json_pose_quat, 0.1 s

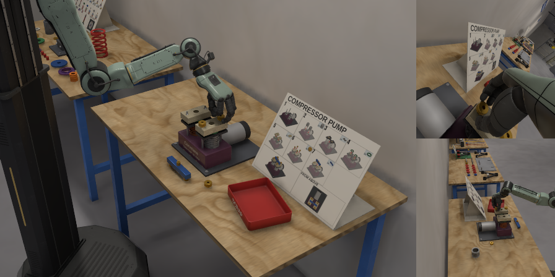R 565 210 188, 0 0 -100, 92 -39 -1, 34, tips 19 30 148, 31 83 149, 8 83 150, -13 48 79. Base. Camera 1029 -1315 1103, -27 80 -54, 95 31 -1
{"arm": {"position": [0.565, 0.210, 0.188], "rotation": [0.003, -0.835, -0.550, 0.001], "gripper": 0.034, "thumb": [0.019, 0.030, 0.148], "index": [0.031, 0.083, 0.149], "middle": [0.008, 0.083, 0.150], "ring": [-0.013, 0.048, 0.079]}, "base": [0.000, 0.000, 0.000]}

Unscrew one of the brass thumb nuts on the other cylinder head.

{"arm": {"position": [0.566, 0.210, 0.189], "rotation": [-0.001, -0.916, -0.401, 0.001], "index": [0.031, 0.082, 0.149], "ring": [-0.013, 0.049, 0.079]}}
